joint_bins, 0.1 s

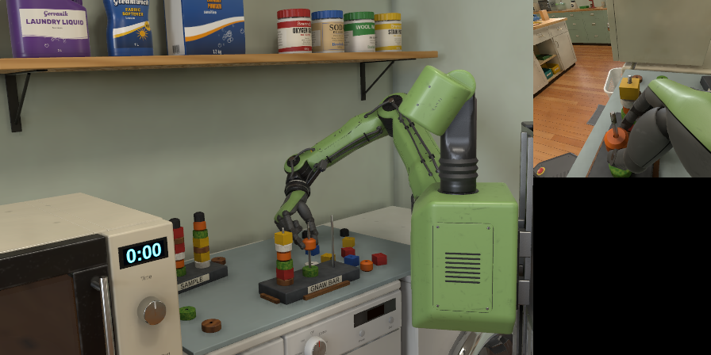R joints -23 128 104 64 121, 382 -245 121, -49 34 -80, 57 82 0, 15, tips 15 25 124, 15 64 126, 6 45 64, -11 43 57. Torso joints 525. Base. Camera 82 1069 508, 28 -94 -17, -96 -28 -5

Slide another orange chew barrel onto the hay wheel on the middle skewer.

125 127 128 126 125 0 128 128 128 128 128 128 128 128 128 128 128 128 128 128 128 128
